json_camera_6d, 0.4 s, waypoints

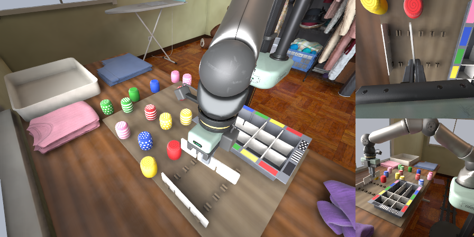R 71 92 381, 1 73 68, 65 -53 55, 2. Camera 450, -1 -73 -69
{"arm": {"position": [0.071, 0.092, 0.381], "rotation": [-0.764, -0.438, 0.474, 0.646, -0.526, 0.554], "gripper": 0.002}}

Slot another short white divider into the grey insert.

{"arm": {"position": [0.126, 0.043, 0.422], "rotation": [-0.987, -0.106, 0.125, 0.163, -0.677, 0.717], "gripper": 0.000}}
